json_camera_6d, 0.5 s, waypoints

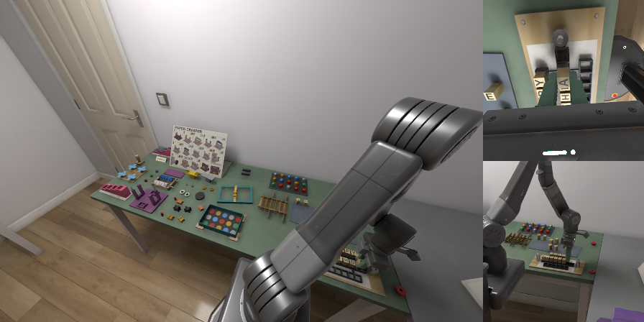R 463 390 621, -1 80 60, -32 57 -76, 17. Base. Camera 751, 0 -80 -60
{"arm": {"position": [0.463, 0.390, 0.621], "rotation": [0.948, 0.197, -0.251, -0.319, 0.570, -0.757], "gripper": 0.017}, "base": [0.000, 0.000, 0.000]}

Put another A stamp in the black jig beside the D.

{"arm": {"position": [0.463, 0.410, 0.636], "rotation": [0.948, 0.192, -0.256, -0.320, 0.572, -0.756], "gripper": 0.032}, "base": [0.000, 0.000, 0.000]}
